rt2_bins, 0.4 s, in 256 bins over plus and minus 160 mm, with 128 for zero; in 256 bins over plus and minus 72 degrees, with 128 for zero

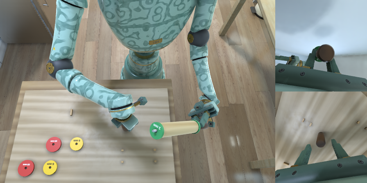R 429 -212 112, -1 -1 -100, 86 51 -1, 61. L 525 53 165, 55 -65 52, 8 66 75, 29. Base. Camera 650 -220 914, -39 11 -91, 26 97 0

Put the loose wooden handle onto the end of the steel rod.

0 127 129 99 129 128 128 114 128 128 128 128 128 128 255 128 128 128
